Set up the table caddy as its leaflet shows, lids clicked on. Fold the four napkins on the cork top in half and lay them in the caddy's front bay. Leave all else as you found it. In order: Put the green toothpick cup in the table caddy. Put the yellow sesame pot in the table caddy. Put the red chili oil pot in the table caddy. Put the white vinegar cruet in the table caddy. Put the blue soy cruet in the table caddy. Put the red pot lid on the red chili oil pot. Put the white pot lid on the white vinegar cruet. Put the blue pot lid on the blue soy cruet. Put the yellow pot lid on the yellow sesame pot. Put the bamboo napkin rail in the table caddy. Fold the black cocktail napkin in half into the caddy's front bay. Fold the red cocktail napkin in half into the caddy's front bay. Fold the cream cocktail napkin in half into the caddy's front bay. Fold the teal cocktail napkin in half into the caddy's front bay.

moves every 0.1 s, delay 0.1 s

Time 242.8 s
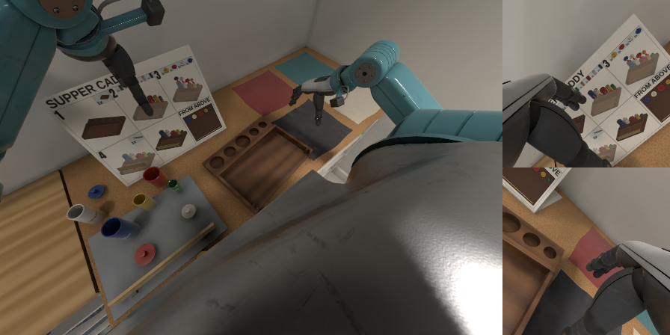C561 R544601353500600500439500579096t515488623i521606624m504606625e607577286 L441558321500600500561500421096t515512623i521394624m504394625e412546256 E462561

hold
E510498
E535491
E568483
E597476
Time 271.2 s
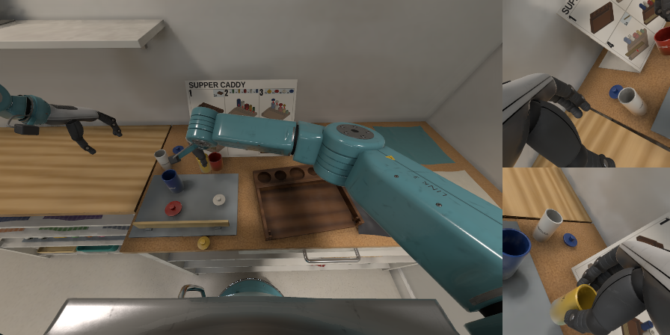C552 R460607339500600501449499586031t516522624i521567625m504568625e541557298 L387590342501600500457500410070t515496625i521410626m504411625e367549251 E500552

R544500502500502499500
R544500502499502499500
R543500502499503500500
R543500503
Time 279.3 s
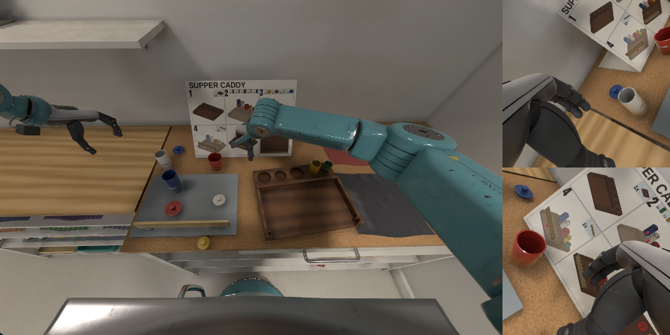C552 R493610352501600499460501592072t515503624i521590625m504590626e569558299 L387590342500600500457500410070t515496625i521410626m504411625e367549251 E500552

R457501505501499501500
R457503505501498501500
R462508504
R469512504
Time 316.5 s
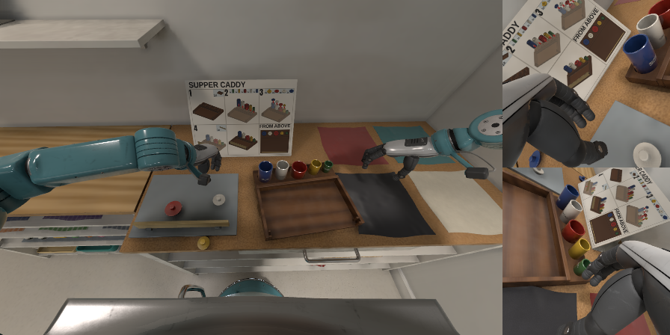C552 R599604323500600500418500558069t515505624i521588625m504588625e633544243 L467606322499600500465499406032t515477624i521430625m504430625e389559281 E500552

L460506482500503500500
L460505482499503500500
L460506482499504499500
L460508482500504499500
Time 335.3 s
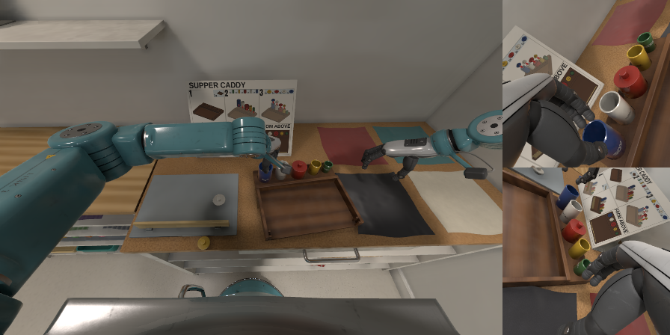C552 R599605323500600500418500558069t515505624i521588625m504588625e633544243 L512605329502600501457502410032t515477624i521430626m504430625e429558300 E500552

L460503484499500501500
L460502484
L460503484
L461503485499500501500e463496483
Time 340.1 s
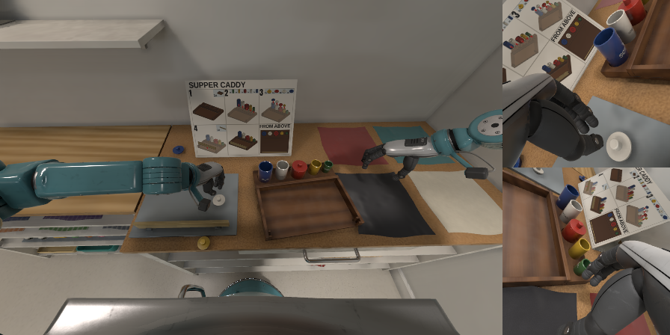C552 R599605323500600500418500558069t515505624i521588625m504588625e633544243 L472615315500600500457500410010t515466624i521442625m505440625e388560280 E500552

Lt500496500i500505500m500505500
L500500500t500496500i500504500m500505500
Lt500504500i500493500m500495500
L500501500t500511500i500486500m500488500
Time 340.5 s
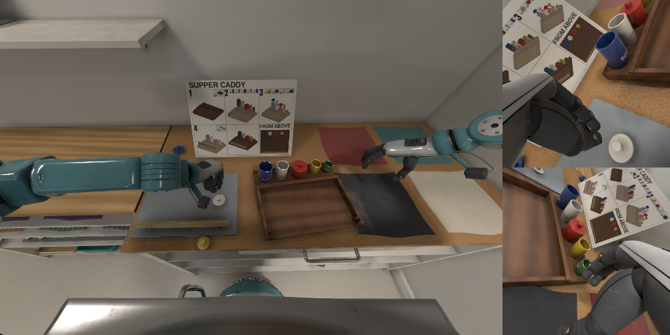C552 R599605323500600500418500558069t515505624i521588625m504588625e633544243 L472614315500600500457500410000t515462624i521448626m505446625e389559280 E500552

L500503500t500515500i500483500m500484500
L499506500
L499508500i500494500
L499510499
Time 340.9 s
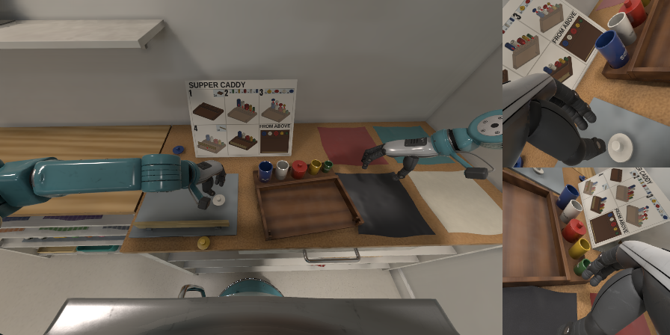C552 R599605323500600500418500558069t515505624i521588625m504588625e633544243 L472615315500600500457500410027t515474624i521432626m505432625e389560280 E500552

L500511499
L500512500
L500514500
L499514500
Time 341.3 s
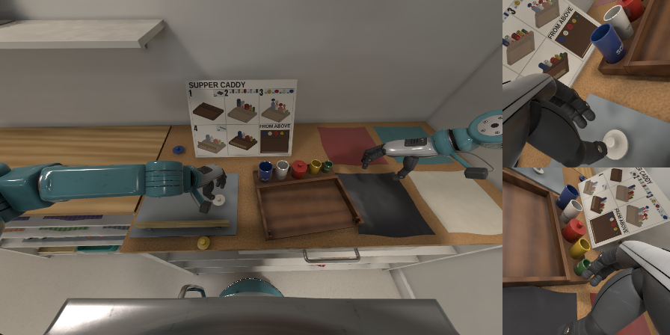C552 R599605323500600500418500558069t515505624i521588625m504588625e633544243 L471621315500600500457500410031t515477624i521430626m505430625e389563279 E500552

L499513499
L499513500
L500513500
L500512500
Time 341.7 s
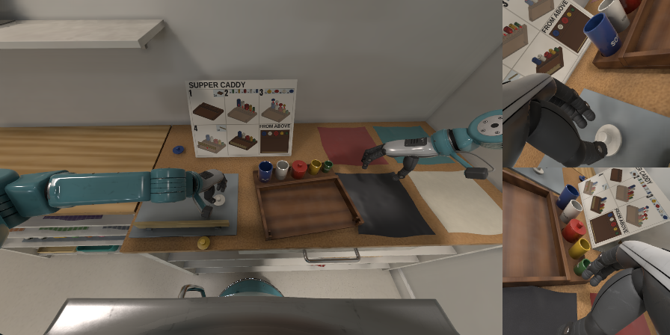C552 R599605323500600500418500558069t515505624i521588625m504588625e633544243 L471626315500600500457500410031t515477624i521430626m505430625e389565278 E500552

L500511500
L500509500
L500507499
L500504500
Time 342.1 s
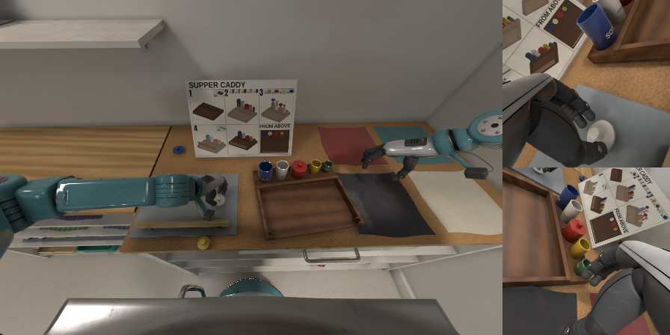C552 R599605323500600500418500558069t515505624i521588625m504588625e633544243 L471630315500600500457500410031t515477624i521430626m505430625e390568277 E500552

L500503500
hold
hold
hold
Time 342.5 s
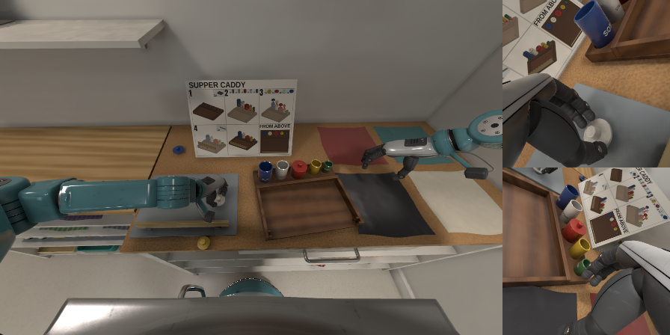C552 R599605323500600500418500558069t515505624i521588625m504588625e633544243 L471632315500600500457500410031t515477624i521430626m505430625e390568277 E500552

Lt500496500i500505500m500504500
Lt500495500i500506500m500505500
Lt500495500i500507500m500505500
Lt500496500i500507500m500505500
Lt500496500i500507500m500505500
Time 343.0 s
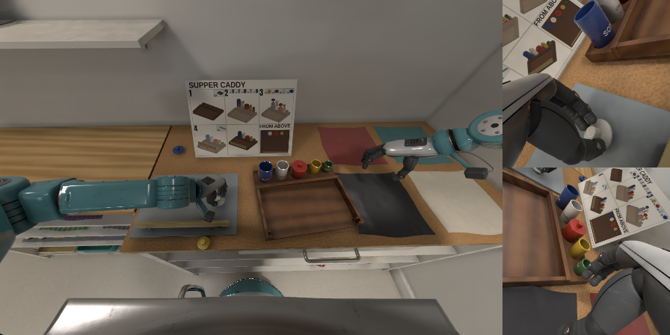C552 R599605323500600500418500558069t515505624i521588625m504588625e633544243 L471632315500600500457500410021t515472624i521436626m505435625e390568277 E500552

Lt500496500i500507499m500505500
Lt500496500i500507499m500505500
Lt500496500i500506500m500505500
Lt500501500i500501500m500505500
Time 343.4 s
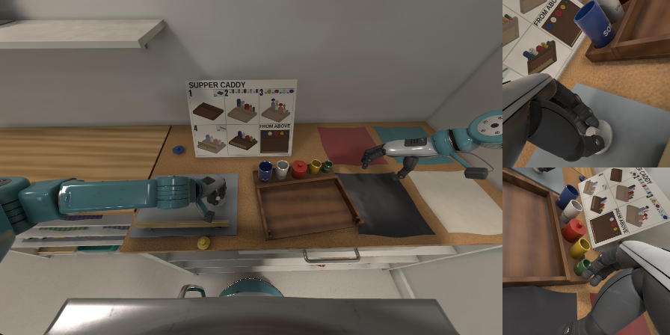C552 R599605323500600500418500558069t515505624i521588625m504588625e633544243 L471632315500600500457500410010t515468625i522444626m505442626e390568277 E500552

Lm500506500
Lt500496499i499505498m500501499
Lt501487496i499509497m500501498
Lt501482495i499512497m500502498
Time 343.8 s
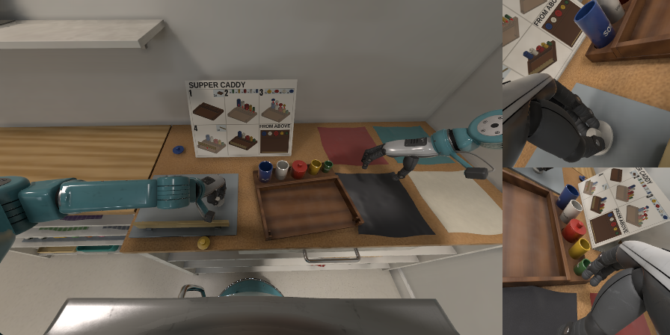C552 R599605323500600500418500558069t515505624i521588625m504588625e633544243 L471632315500600500457500410009t515469625i521445626m505445626e390568277 E500552

Li499511496m500504498
hold
Li499511495
Lt503484495m500505498
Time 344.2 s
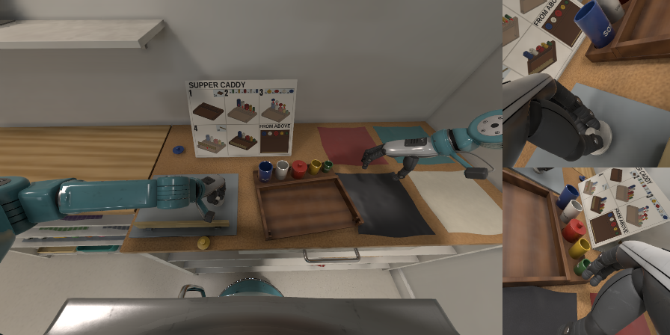C552 R599605323500600500418500558069t515505624i521588625m504588625e633544243 L471632315500600500457500410007t514467624i521446626m504444625e390568277 E500552

hold
Lt503483495i498511496
hold
L500497500t503482494i498512495
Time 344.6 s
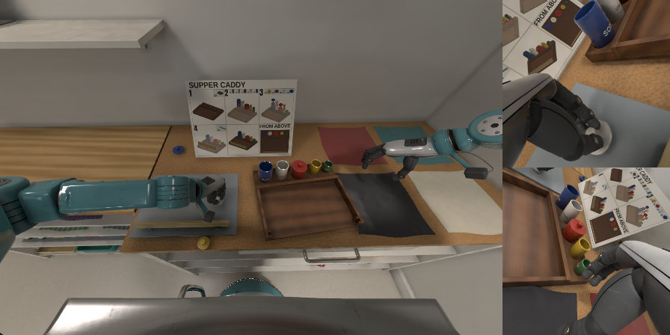C552 R599605323500600500418500558069t515505624i521588625m504588625e633544243 L471632315500600500457500410007t515467624i522446626m504444625e390568277 E500552

L500492500e499493503
L500485501i499513494m500506497
L500479501
L500473500t503481493i499513494
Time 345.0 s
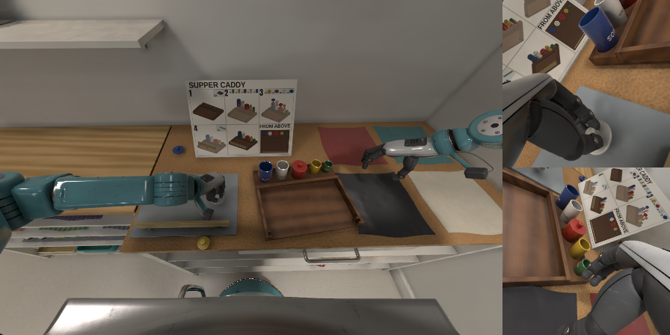C552 R599605323500600500418500558069t515505624i521588625m504588625e633544243 L471627315500600500457500410006t515467624i522446626m504444625e389566278 E500552

L500467500
L502462501t503481493i498513495m501506497
L506459502e503479511
L515463506500499500500m501507497e513481518
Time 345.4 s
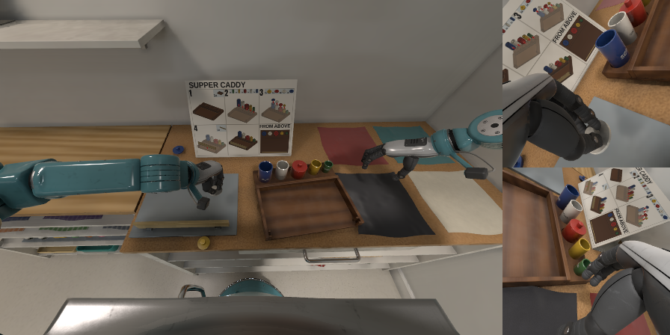C552 R599605323500600500418500558069t515505624i521588625m504588625e633544243 L472610315500600500457500410005t515465624i523447625m504444625e389558281 E500552

L526471511
L534482515500498500500
L538492517
L540496518500498500500
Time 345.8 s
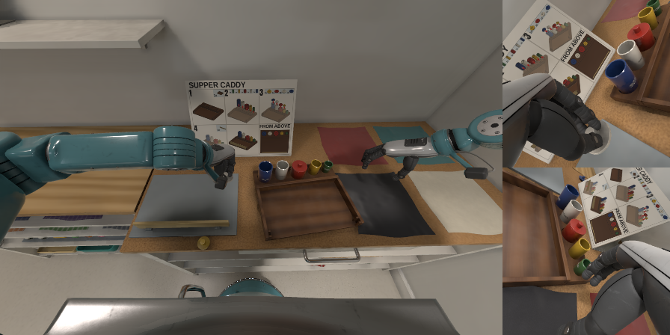C552 R599605323500600500418501558069t515505624i521588625m504588625e633544243 L485602321500600500459500409005t515465624i523448626m504444625e401555291 E500552

L540498518i497513494
L540498518500498500500e541498517
L540498518e541496515
L540498517501498500500
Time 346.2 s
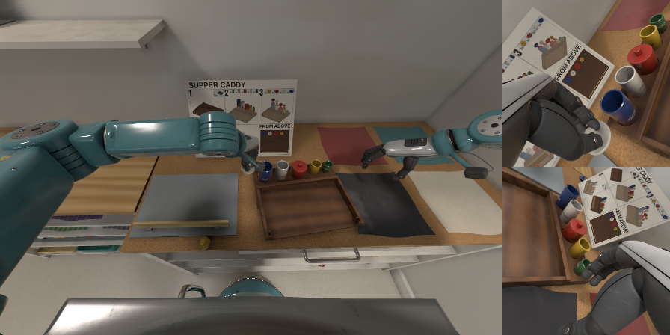C552 R599605323500600500418501558069t515505624i521588625m504588625e633544243 L500601328500600499461499408005t514466624i521447625m503444625e415555297 E500552

L540498517
L540498518501498499500
L540499518
L536503516500499500500
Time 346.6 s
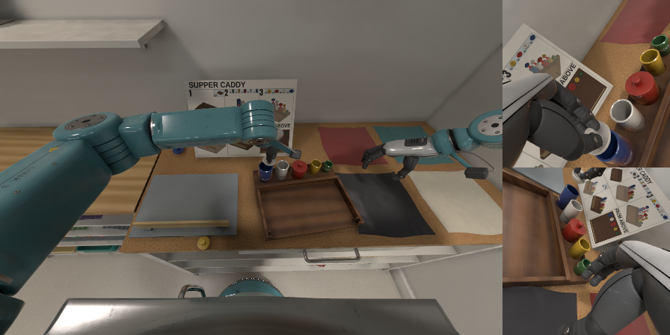C552 R599605323500600500418501558069t515505624i521588625m504588625e633544243 L517600335500600499464499407005t514466624i521447625m503444625e433554301 E500552

L530509513501499500500
L519516508501499499500e520504497
L507520504
L501517502
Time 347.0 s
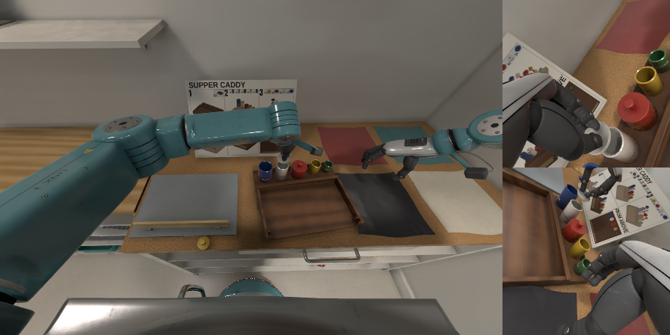C552 R599605323500600500418501558069t515505624i521588625m504588625e633544243 L528605340500600499465499406005t514466624i521447625m503444625e447555301 E500552

L500512500
L499507500
L499503500
hold
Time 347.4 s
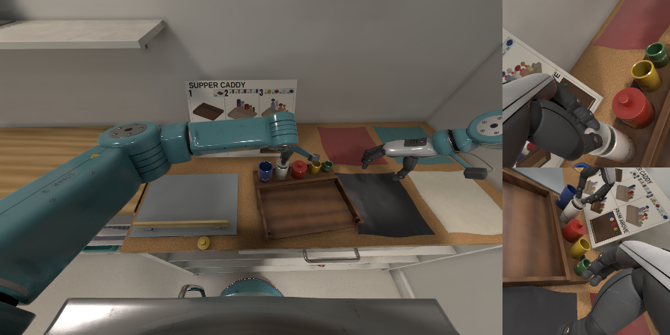C552 R599605323500600500418500558069t515505624i521588625m504588625e633544243 L528610340500600500465500406005t514466624i521447625m503444625e448558300 E500552

hold
L500500499502500497500
L500500498504500495500
L500501499
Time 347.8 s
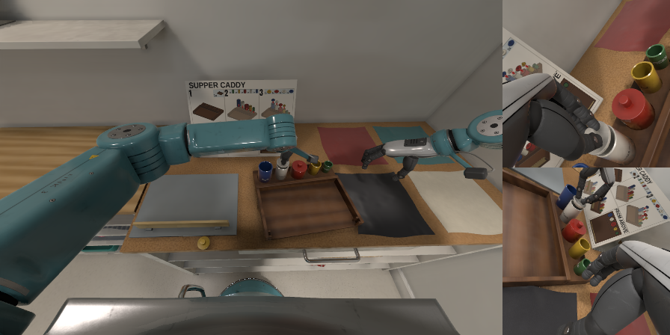C552 R599605323500600500418500558069t515505624i521588625m504588625e633544243 L528610340503600502465503406005t514466624i521447625m503444625e447559300 E500552

L500502499502500499500
L500503500
L500503500500500500500
L500503500
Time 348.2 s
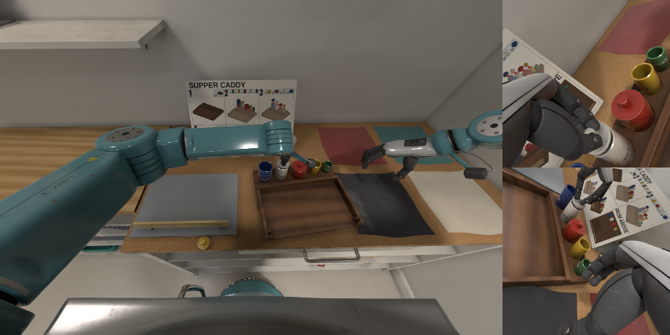C552 R599605323500600500418500558069t515505624i521588625m504588625e633544243 L528611340505600504465506406005t514466624i521447625m503444625e445560300 E500552

L500503500
L500503500
L500503500
hold
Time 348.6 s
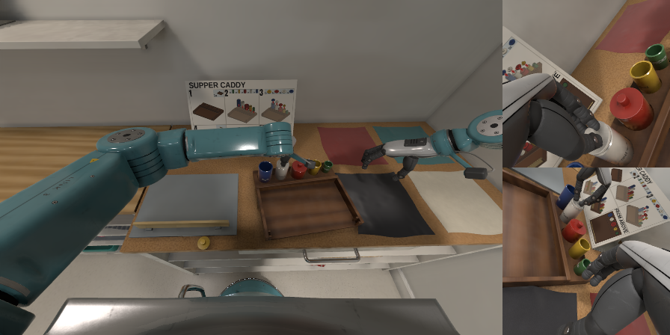C552 R599605323500600500418500558069t515505624i521588625m504588625e633544243 L528612340505600504465506407005t514466624i521447625m503444625e445561299 E500552

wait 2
L500501500
L500503500
L500504500
L500506500
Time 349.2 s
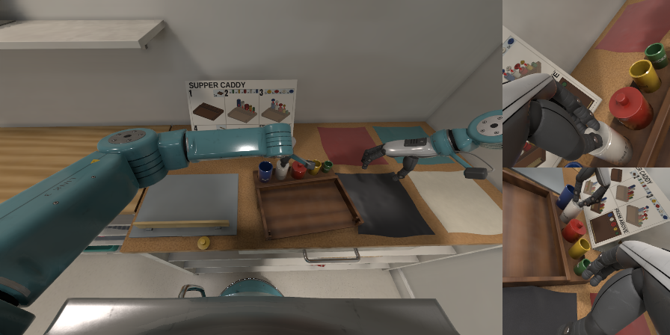C552 R599605323500600500418500558069t515505624i521588625m504588625e633544243 L529613340505600504465506407005t514466624i521447625m503444625e445561299 E500552

L500508500
L499509500
L499509500
hold
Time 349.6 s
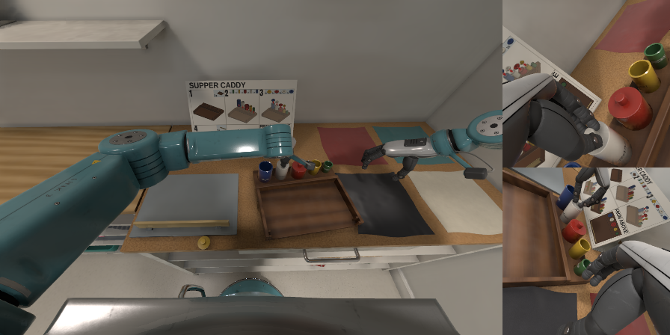C552 R599605323500600500418500558069t515505624i521588625m504588625e633544244 L529613340505600504465506407005t514466624i521447625m503444625e446562299 E500552

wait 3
L499506500
L499503500
L499501500
L499499500
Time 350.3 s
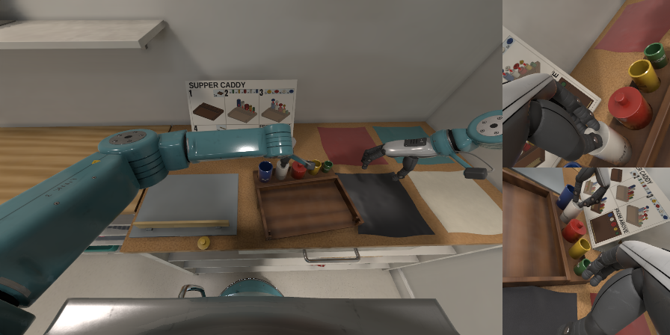C552 R599605323500600500418500558069t515505624i521588625m504588625e633544243 L529613340505600504465505407005t514466624i521447625m503444625e445562299 E500552

L499497500t504482494i499514494m501508496
L500497500
hold
hold
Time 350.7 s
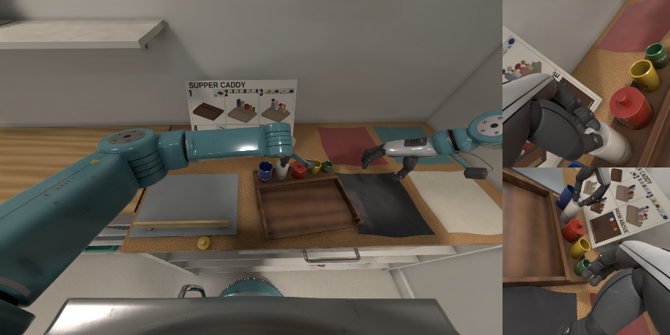C552 R599605323500600500418500558069t515505624i521588625m504588625e633544243 L528612339505600504465505407005t515466624i522448625m504444625e445561299 E500552

L500499500
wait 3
L500501500
L500502500
L500502500
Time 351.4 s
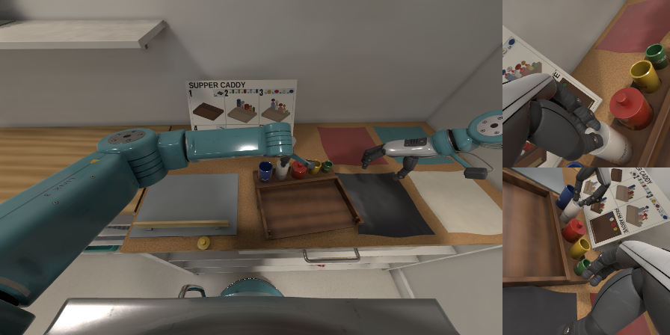C552 R599605323500600500418500558069t515505624i521588625m504588625e633544243 L528613340505600504465506407005t515466624i522448625m504444625e445562299 E500552

L500502500
hold
hold
hold
hold
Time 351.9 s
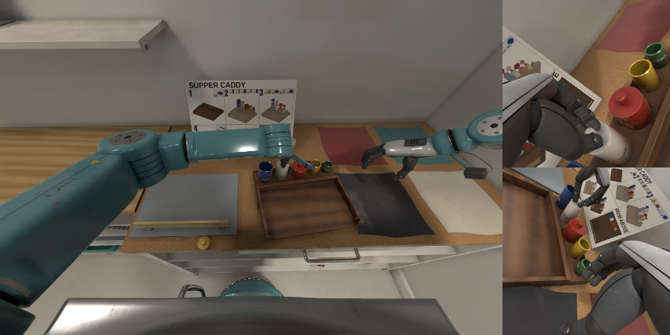C552 R599605323500600500418500558069t515505624i521588625m504588625e633544243 L528613340505600504465506407007t515467624i522447626m504444625e445562299 E500552

Lt502491497i499507497m501504498
Lt499500500i500501500m500501500
Lt500501500i500499500m500499500
Lt500501500i500498500m500498500
Lt500502500i500498500m500498500
Lt500503500i500497500m500497500
Lt500509500i500487499m500491499
Lt501514500i499482499m500488500
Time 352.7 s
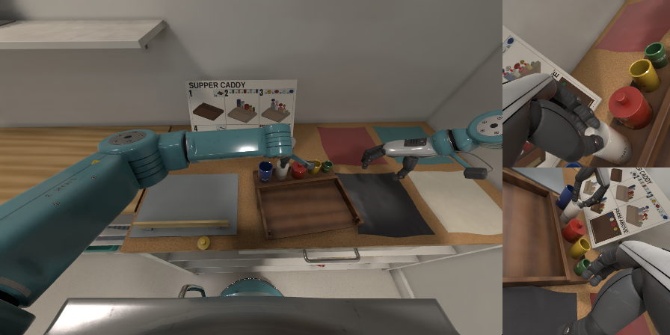C552 R599605323500600500418500558069t515505624i521588625m504588625e633544243 L528613340505600504465505407011t515468624i522444626m504441626e445562299 E500552

Lt500515500i499487500
Lt500511500i499495500
Lt500499500
Lt500494500m501500500
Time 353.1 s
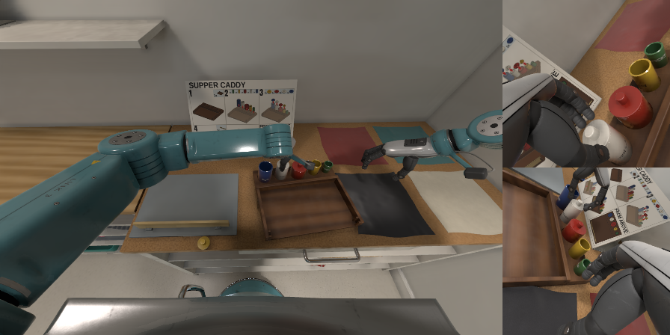C552 R599605323500600500418500558069t515505624i521588625m504588625e633544243 L528613340505600504465505407039t515484624i521429625m504429625e445562299 E500552

hold
hold
hold
L500495500
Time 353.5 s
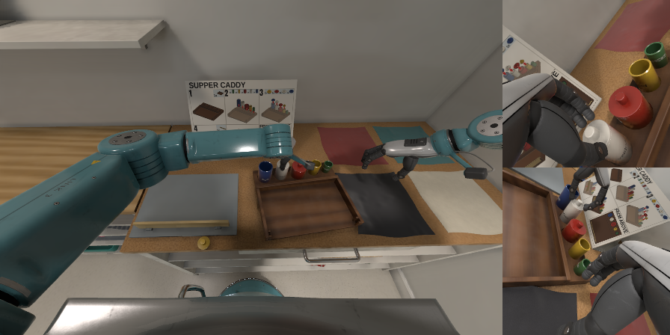C552 R599605323500600500418500558069t515505624i521588625m504588625e633544243 L528613340505600504465505407033t515477624i521430625m505429625e445562299 E500552

L500490500
L500483500e499488504
L499478501
L491475502
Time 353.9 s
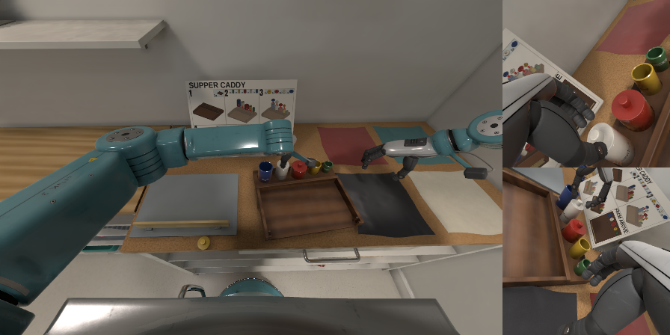C552 R599605323500600500418500558069t515505624i521588625m504588625e633544243 L528608340505600504465506407033t515477624i521430625m505429625e445558300 E500552

L481476503500499500500
L469485505499498500500
L460494507499497501500
L456500507499497501500e463497498
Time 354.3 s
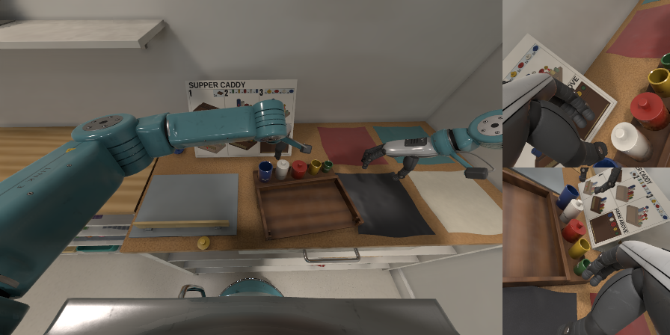C552 R599605323500600500418500558069t515505624i521588625m504588625e633544243 L521600341505600504466506406033t515477624i521430625m505429625e438555301 E500552

L456502507499498501500e463496496
L456502507499498501500
L456502507499497501500
L456502507499497501500
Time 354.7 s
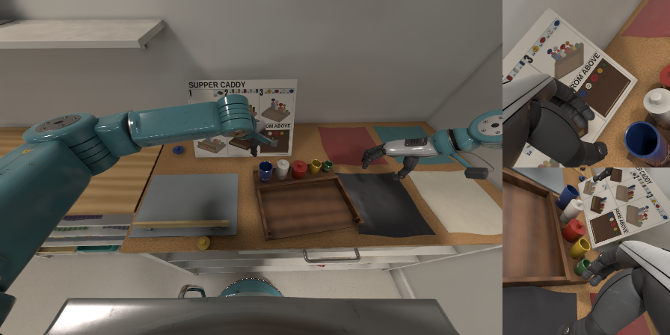C552 R599605323500600500418500558069t515505624i521588625m504588625e633544243 L502600344504600503470504405033t515477624i521430625m505429625e422554299 E500552

L456502508499497501500
L456502508499498501500e468495487
L456502507499498501500
L456501507499497501500
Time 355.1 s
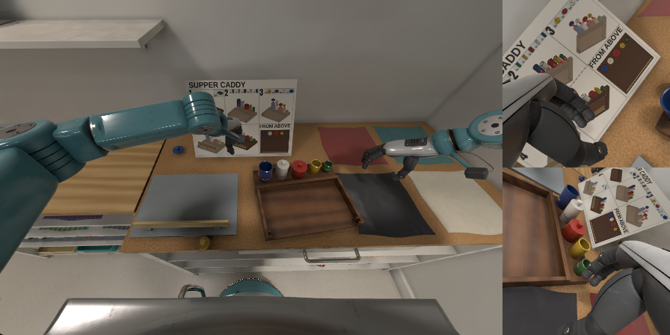C552 R599605323500600500418500558069t515505624i521588625m504588625e633544243 L483601347502600502474503404033t515477624i521430625m505429625e407554294 E500552

L456502507499497501500
L456502508
L456502508499498501500
L456502509499497501500e478494484
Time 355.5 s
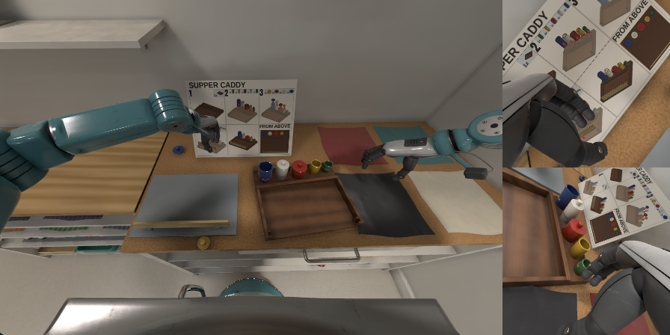C552 R599605323500600500418500558069t515505624i521588625m504588625e633544243 L462602351501600501477501403033t515477624i521430625m505429625e393552286 E500552

L457504511499496501500e482494486
L458506514500496501500
L460507517500497500500
L462509521500497500500
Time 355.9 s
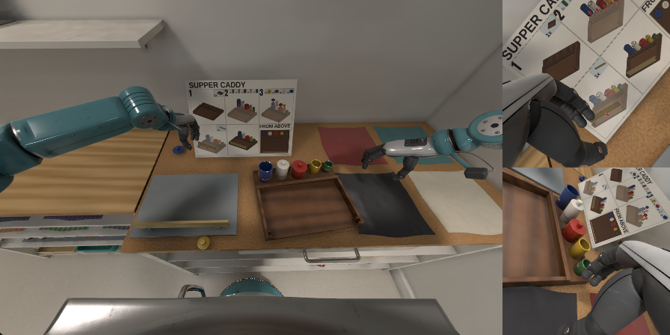C552 R599605323500600500418500558069t515505624i521588625m504588625e633544243 L446603355500600500482500402033t515477624i521430625m505429625e387551281 E500552

L464512524500497500500
L467514527500497500500
L470515529500497500500
L472516530500497501500
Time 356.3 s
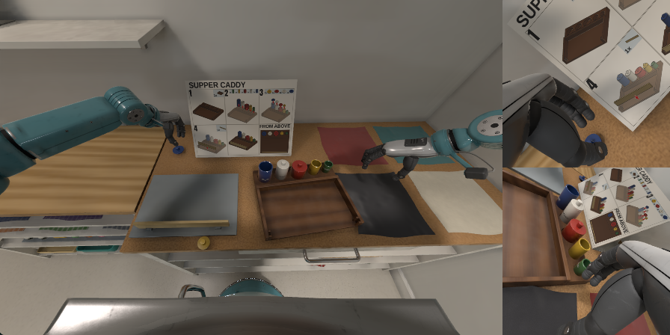C552 R599605323500600500418500558069t515505624i521588625m504588625e633544243 L430608365500600500486500401033t515477624i521430625m505429625e387552280 E500552

L474519530501497501500
L480523524501497500500
L486526516
L493526508
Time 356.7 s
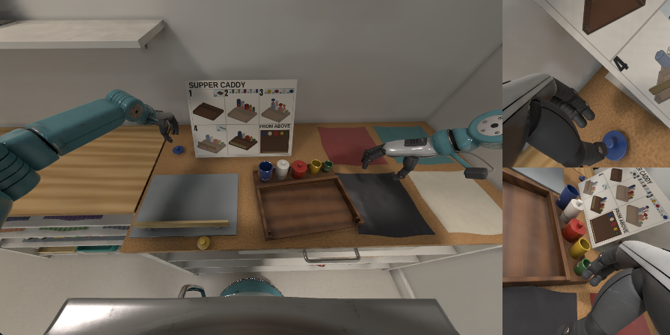C552 R599605323500600500418501558069t515505624i521588625m504588625e633544243 L420616377500600499490499401033t515477624i521430625m505429625e394556285 E500552

L498523503e508507503
L500516500
L500510500
hold
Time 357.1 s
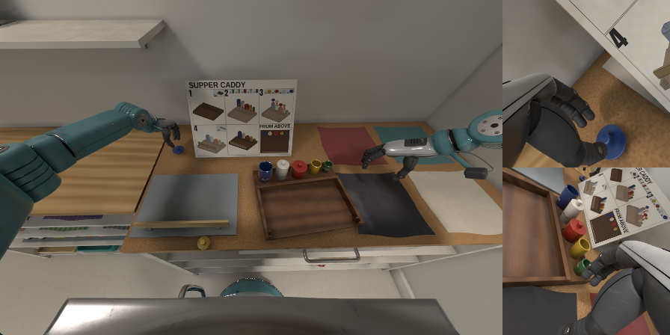C552 R599605323500600500418500558069t515505624i521588625m504588625e633544243 L418626379500600500490500400033t515477624i521430625m505429625e398560287 E500552

hold
L500500500
hold
hold
L500507500
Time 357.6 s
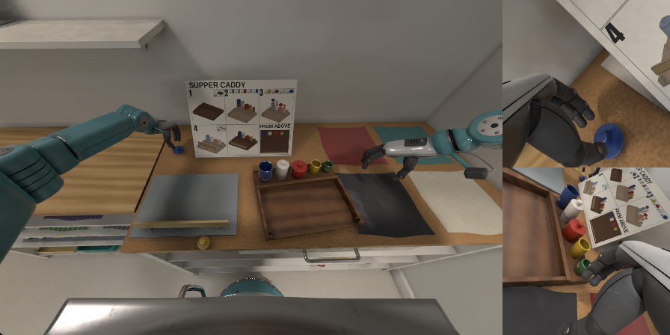C552 R599605323500600500418500558069t515505624i521588625m504588625e633544243 L418627379500600500490500400033t515477624i521430625m505429625e398560287 E500552

L501514500
L501517500
L500516500
L500510500
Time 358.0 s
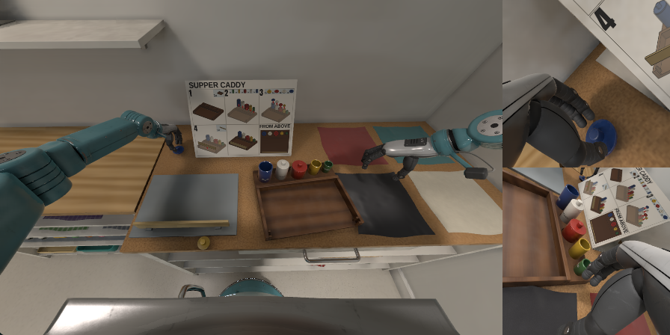C552 R599605323500600500418501558069t515505624i521588625m504588625e633544243 L418633379500600500490500400033t515477624i521430625m505429625e400563288 E500552

hold
hold
L500500500t500499500i500501500m500503500
Lt500497500i500504500m500505500
Lm500505500
